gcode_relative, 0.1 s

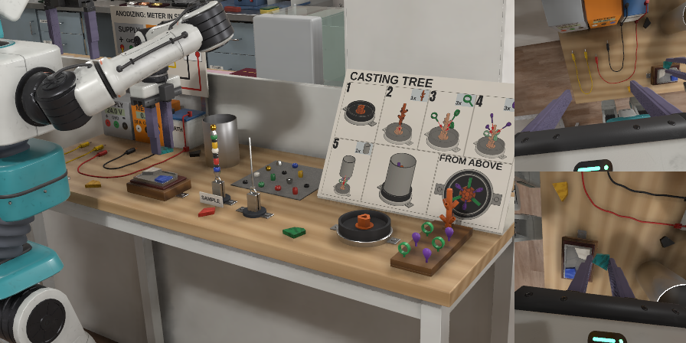R 402 -136 89, 0 0 -100, 100 0 0, 35. L 415 148 300, 0 0 -100, 0 -100 0, 128. Base. Camera -844 -1363 658, 75 56 -35, 58 -81 -6

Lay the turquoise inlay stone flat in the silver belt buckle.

T1 G91 G1 X-7.9 Y-0.4 Z0.2 A-0.1 B0.5 C-8.7 S24.5
